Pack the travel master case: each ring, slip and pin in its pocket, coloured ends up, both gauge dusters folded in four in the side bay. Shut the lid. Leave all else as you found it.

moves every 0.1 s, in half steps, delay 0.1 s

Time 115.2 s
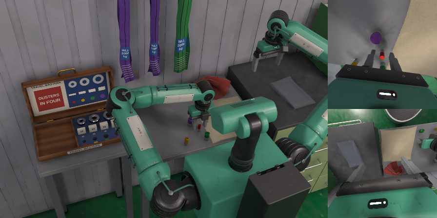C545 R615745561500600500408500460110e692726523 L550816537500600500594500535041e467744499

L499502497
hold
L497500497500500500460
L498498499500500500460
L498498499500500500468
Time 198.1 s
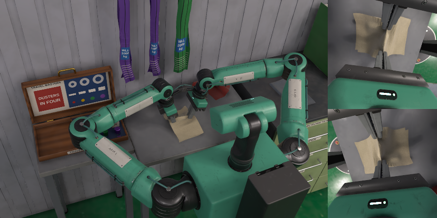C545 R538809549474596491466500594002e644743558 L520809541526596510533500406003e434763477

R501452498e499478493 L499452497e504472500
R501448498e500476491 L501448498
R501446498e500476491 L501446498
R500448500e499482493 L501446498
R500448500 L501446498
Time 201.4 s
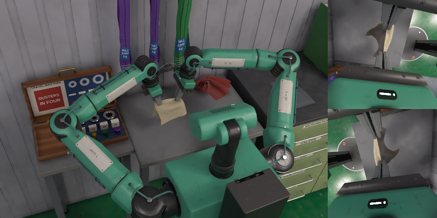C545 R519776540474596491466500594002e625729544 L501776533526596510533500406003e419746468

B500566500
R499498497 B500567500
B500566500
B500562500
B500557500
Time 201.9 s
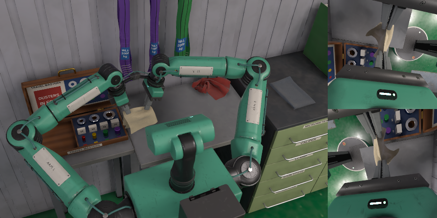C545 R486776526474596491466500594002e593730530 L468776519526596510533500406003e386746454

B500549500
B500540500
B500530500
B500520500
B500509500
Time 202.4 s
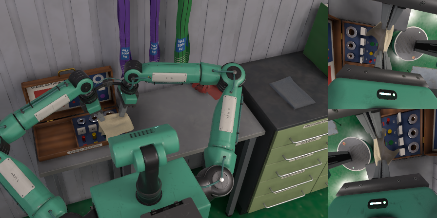C545 R463776516474596491466500594002e571730520 L445776509526596510533500406003e364746445

hold
hold
hold
hold
hold
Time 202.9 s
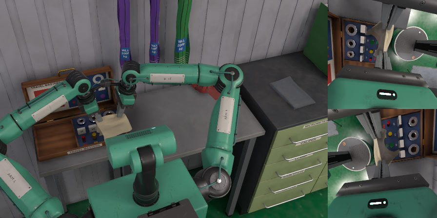C545 R462776516474596491466500594002e569730519 L444776508526596510533500406003e362746444

hold
hold
hold
hold
R493498497 L493498497
R485498495502500501500 L483498494502500501500
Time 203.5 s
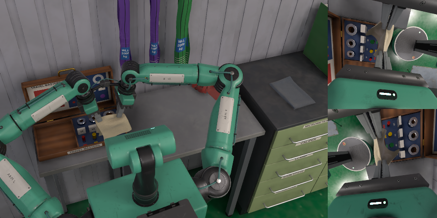C545 R462776516474596491466500594002e569730519 L444776508526596510533500406003e362746444

R469500490504500502500 L468498492504500502500
R455500488504500502500 L455498488504500502500
R445498486506500501500 L445498486504500502500
R441498486506500501500 L441500486505500503500
R439498485505500503500 L439500485505498503500e467510456
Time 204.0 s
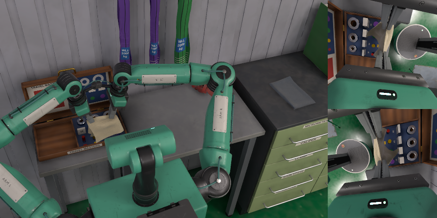C545 R452776514473596493466497594002e560728520 L434776506525596512533503406003e356748437

R441498486505500503500 L439498485505498503500e470508455
R441498486507500503500e443486494 L440498487505500503500e472510456
R442498487507500503500e442488491 L440498487505500503500e473512459
R442498487507500503500e442492493 L441498486505500503500e475512458
R442500487505500503500e440496492 L441498486505500503500e477512459
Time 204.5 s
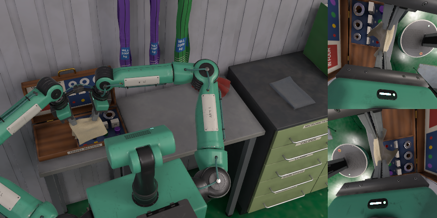C545 R436776510472596498466491594002e544724518 L418776503523596517534509406003e348751425

R442500487505500503500 L441498488505500503500
R442500487507500503500 L441500488505498503500
R442500491507500503500 L440500492507498503500
R442500497509500504500 L441502499509500504500
R442504511511500505500 L444504512511500505500
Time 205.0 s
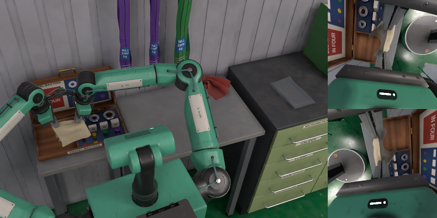C545 R419777506470595504466486593002e528723515 L401777500521595523534515407003e342754413

R447508524513498506500 L447508524513500506500
R456512539515498505500 L455512536515500507500e495512491
R461514546517500506500 L462514544515498507500e498508499
R468516549516500508500 L468514549517498506500e501510507
R474516552516500508500 L473514554517500506500e501516512
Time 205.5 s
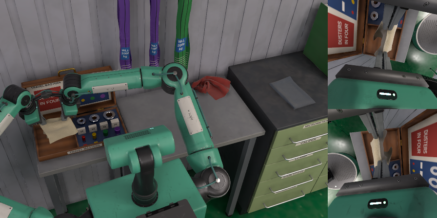C545 R405780514466593515466473590002e517725512 L387780507517593533533527410003e340758409

R476514551515500507500 L476514551515500505500e503516517
R479510545515500505500 L479512545515500507500e503508512
R487508534512500503500 L485508533511500505500
R493504519507500503500 L492502518507500503500
R498500508 L498500508
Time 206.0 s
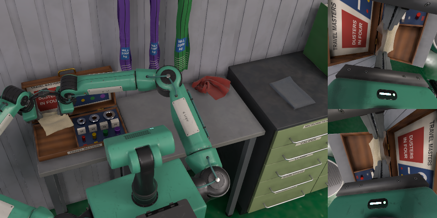C545 R398784526461588526468461586002e512728512 L380784520513588545532539414002e341760412

hold
hold
hold
hold
hold
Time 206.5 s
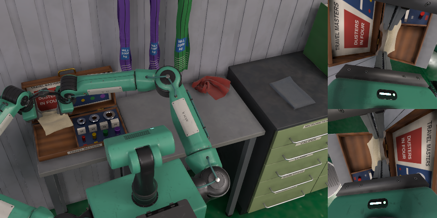C545 R397784528461588527468459586002e512728512 L379784521512588546531541414002e341761412

R505498498 L505498498
hold
hold
hold
hold
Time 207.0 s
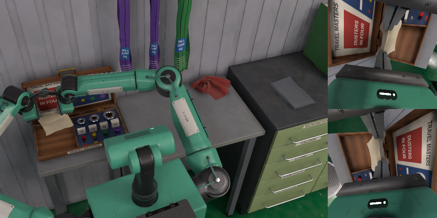C545 R398784528461588527468459586002e512728512 L379784521512588546531541414002e341761412

hold
hold
hold
hold
hold
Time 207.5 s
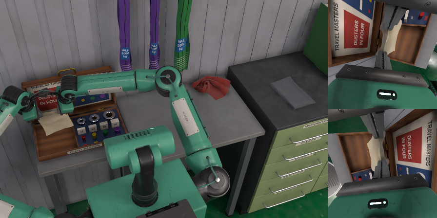C545 R398784528461588527468459586002e512728512 L379784521512588546531541414002e341761412

R501498503 L499498502
R497498507 L497498507
R491500515 L492500516
R488502521 L487502523
R486502526 L484504526
R482504529e475518497 L483504527
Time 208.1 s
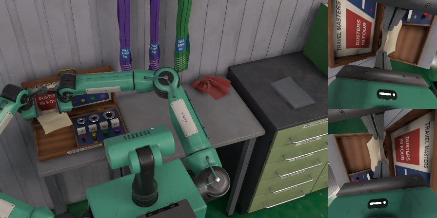C545 R395785531461588527468459586002e510730512 L377785524512588546531541414002e341761414

R483508527e473518496 L483506527
R486512526 L486512526
R490520522 L490520522
R495528515 L494528517
R500530504 L500530504
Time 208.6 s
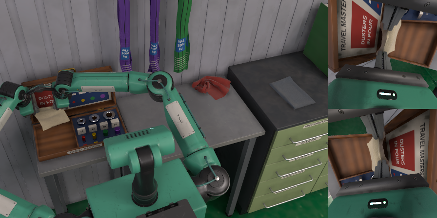C545 R391788538461588527468460586002e505735512 L373788531512588546531541414002e343762419

R506530492 L506528492
R514526480 L510526478
R516522474 L514522474501500498500
R515520472 L515520472
R515520472 L513520471
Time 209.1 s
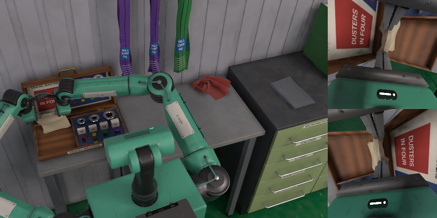C545 R392796536461588527468459586002e506737514 L374796529512588547532541414002e342766416

R515520472 L513520471
R515520472 L515520472e493504481
R515522472 L515520472
R515522472 L513520471
R515522472 L513522471
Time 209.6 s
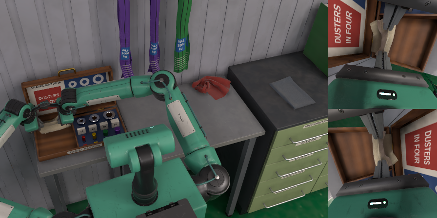C545 R395802529460588527468459586002e508735514 L377802522513588547532541415002e339768410

R515520472 L513520473
R515520472 L513520471
R515520472 L513520471
R515520472 L513520471
R515520472 L515520472
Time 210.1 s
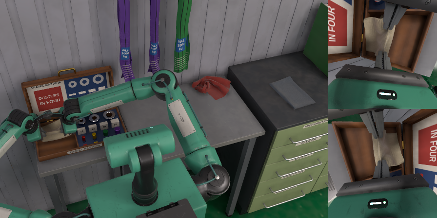C545 R398809521460588527468459586002e509735515 L380809514513588547532541414002e338771404

R515520472 L513520471
R515520472 L513520471
R515516472 L513516473
R514512475e496498494 L512512475
R511508481 L511508481e498498490
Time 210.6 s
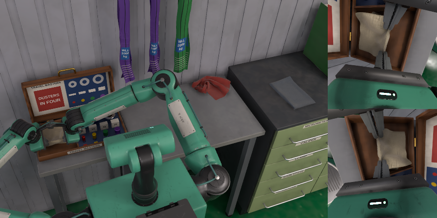C545 R402814514460588527468459586002e510734515 L383814507513588547532541414002e337773398

R509508486 L506504487
R506506492
hold
L503500499
hold
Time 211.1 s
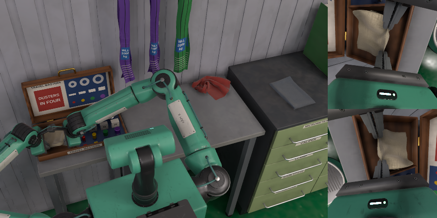C545 R403815511460587528468458585002e509733514 L385816504513588547532541414002e336773396

hold
L501498498
R502500496 L501496498
R502496496 L501492498
R503492495496502498500 L501490498
R503488495 L502488496499500502500
R503484495 L500486496
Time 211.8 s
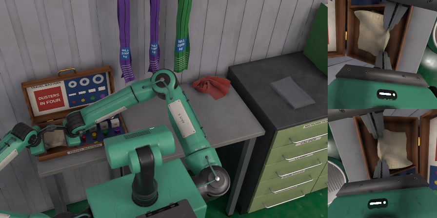C545 R403814510461588527469460586002e509733514 L385815504513588546532541414002e336773396

R503484493 L503488493
R503488488 L502490490
R505494485 L503494488
R506498483 L505498489
R507500485 L505500489
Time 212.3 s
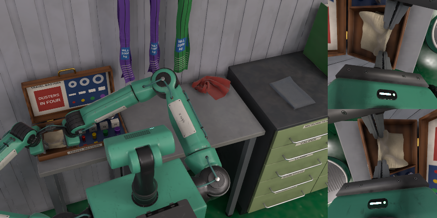C545 R403812508461588527469460586002e510731513 L385813502512588546532541414002e336772394

R508500488 L505500489
R507500490
R503500493 L503498495
hold
hold
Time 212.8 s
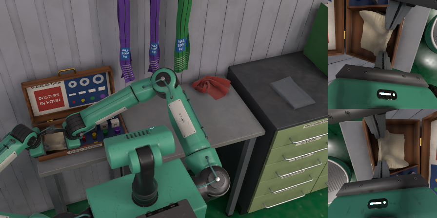C545 R404812505461588527469460586002e509730512 L385813500512588546532541414002e336772393

hold
R504498500502500501500 L503498499502500501500
R504498500504500502500 L503498499504500502500
R503498499507500503500 L503498499507500503500
R503498499511500505500 L503496499511500505500
R504498502514500504500 L503498499514500504500
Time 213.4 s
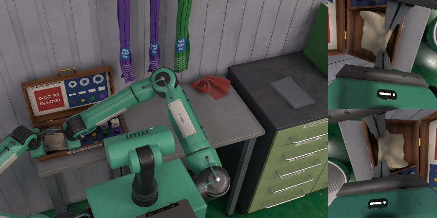C545 R404812505459586530469456584002e509730512 L385813500511586549531544416002e336772392

R504498502514500504500 L503498499514500504500
R504500502514500504500 L502498501515500505500
R503500503515500507500e491488487 L502498501515500507500
R502500505515500507500 L501500503513500506500
R501500507515500505500 L500502504514500504500
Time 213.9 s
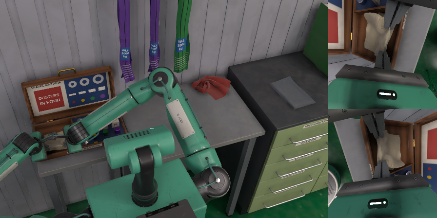C545 R404813506455580541472444578002e508726509 L386813500507580560528556422002e335774387

R500504509514500504500 L499502506515500505500
R501504507514500504500 L500502504515500507500
R501504507514500504500 L502502505513500506500
R502502505514500504500 L502502505512498503500
R502502505509500504500 L500500504510500502500
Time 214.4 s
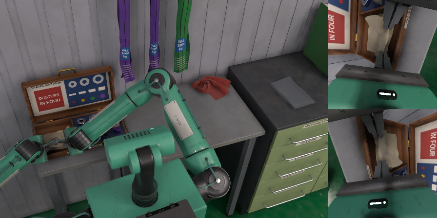C545 R403814508452572550474434570002e505726507 L385814502504572570526567430002e335776385

R503500503505500503500 L502500501505500503500
L503498499
R503498499
hold
hold
R503496497
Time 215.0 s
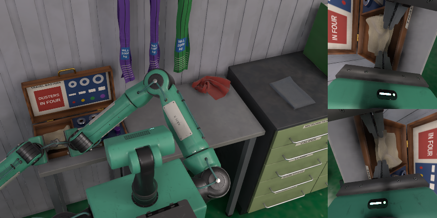C545 R403814509451570553475431568002e504726507 L385815502503569572525569432002e335777384

R504496495 L502496496
R505494494 L504494491
R507494490 L505492489
R508492488 L505492489
R507492490 L505492489
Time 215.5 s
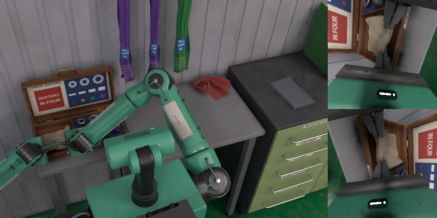C545 R404813507451570553475431568002e504726507 L386814501503569572525569432002e335777383

R505494494 L504494491
R504496495 L504494495
L503496497
hold
hold
L501498498502500501500
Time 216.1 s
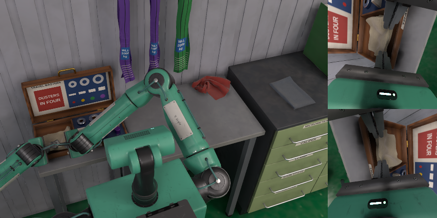C545 R404813506451570553475431568002e504725506 L386813499503569572525569432002e335776382

hold
hold
R502496501502500501510 L502496501500500500510
R501494503502500501516 L500492504500500500515
R500490504e498494495 L500490504
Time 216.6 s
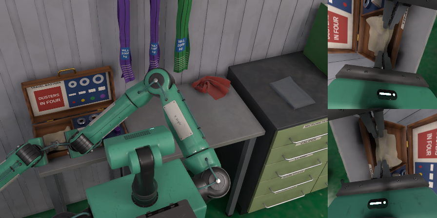C545 R404813506451569553475431568012e504725506 L386813499503569572525569433012e335777381

R500488504 L500490504e498490504
R502490501 L502488501
R503490497 L505488498
R506486492 L506488492
R507484485 L507484485499500502503
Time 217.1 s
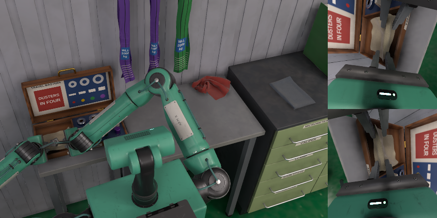C545 R404810507451569553475431568018e505723505 L386811500503569572525570433017e335775382

R509478480 L509476480
R511472476 L511472476500500500500
R512466475 L512466475
R510462474 L510462474
R508458477e507472485 L510456478
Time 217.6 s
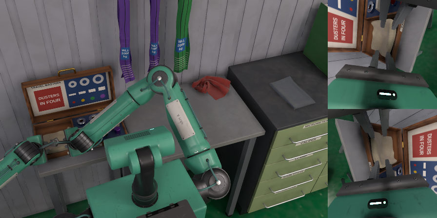C545 R406804502451569553475430567018e507719503 L388805495503569572525570432020e335773378

R508456482 L508454482
R507460485 L507462485
R507472490 L507472490
R504484495 L504484495
hold
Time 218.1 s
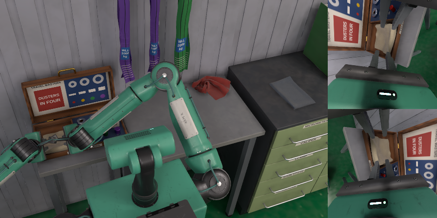C545 R408794497451569553475430567018e510712500 L389795491503569572525569432020e335770376

hold
hold
R505498503496500498503
R511496510493500497505
R518496519486500496500
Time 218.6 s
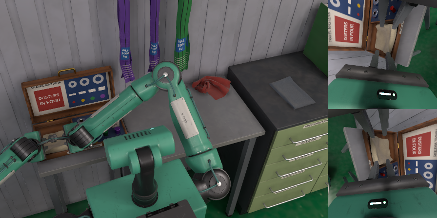C545 R408794497452571552475432569023e511712501 L389794490503569572525569432020e335770376

R523496526481500493500
R529494533477502492500
R532490537473500492505
R532492537473500492500
R532492537474500490500
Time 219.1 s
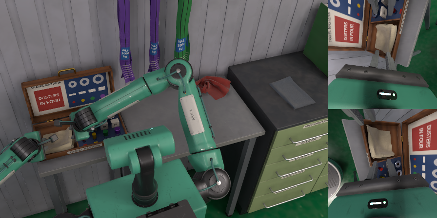C545 R415792506457583536470449581028e522716509 L389794490503569572525569432020e335770376

R530494536474500490500e535530529
R529496538474500490505e533532529
R530504540474500490500e528540530
R528508544474500490503
R526512545474502490500
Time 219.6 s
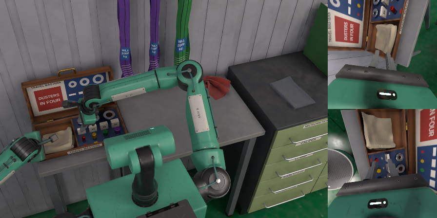C545 R422793517466593514466474590036e532724517 L389794490503569572525569432020e335770376

R526512543476502491503
R525510540477500492500
R523508537478500494500
R517506525483500494500
R511504514491500496500
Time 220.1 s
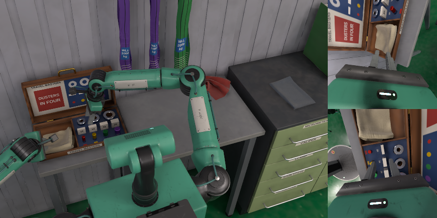C545 R428796528473596493466497594039e535736523 L389794491503569572525569432020e335770376

R505500504496500498500
R504498502
hold
hold
R496498498 L501498503498500499500
R491496496500500500496 L499498506495500497500
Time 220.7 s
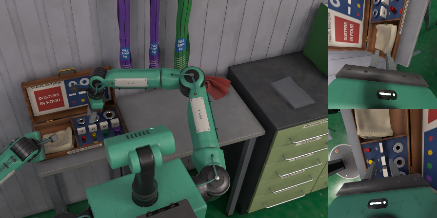C545 R429796530474596490466500594039e535738524 L389794490503569572525569432020e335770376

R480496495 L496500514488500497500
R471496495500500500496 L493502521483500494503
R466496493 L491502524479500493500
R462494491 L491502524477500494500
R460496492 L491502524477500494500
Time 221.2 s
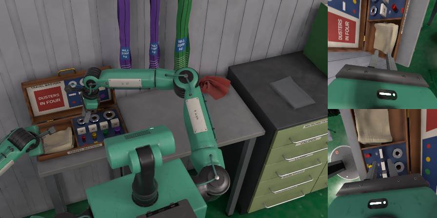C545 R422796529475596490466501594031e529738523 L387795495506577563528559424023e335768383

R461500493502500501497 L493502525477500492503
R461506493 L490502526477500492500
R462510496 L491502524477500492500
R463514498 L492504527477500492500
R463514498e458514487 L493506530477500494500
